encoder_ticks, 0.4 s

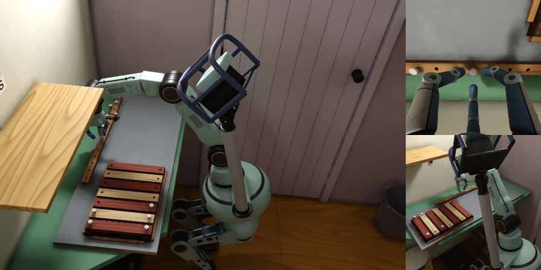R joints 10 16 79 3 72 -65, 530 -85 77, -1 0 -100, 58 82 0, 36, tips 0 -26 146, 23 13 147, -23 13 147. Torso joints 56. Base. Camera 182 1256 1262, -7 -76 -65, -100 3 6
2163,2235,2942,2077,2867,1306,36,0,-26,146,23,13,147,-23,13,147,56,0,0,2048

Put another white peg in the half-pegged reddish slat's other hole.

2161,2236,2947,2076,2860,1308,34,0,-24,146,21,12,147,-20,12,147,56,0,0,2048
